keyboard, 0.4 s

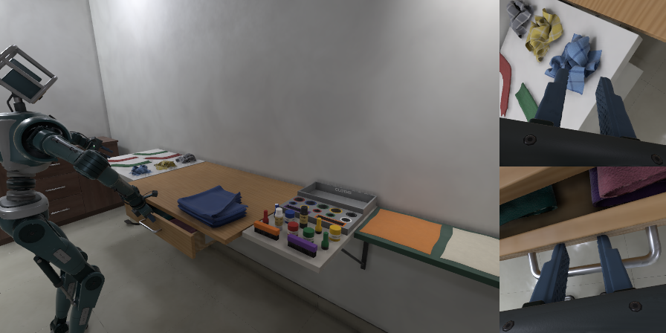R -507 620 1193, 16 85 51, 73 25 -64, 30. L -919 400 1659, 67 58 47, -19 74 -65, 29. Base. Camera 1403, 0 29 96, 100 1 0

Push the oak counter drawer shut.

R> d13 f1 w15 i2 e1 l2
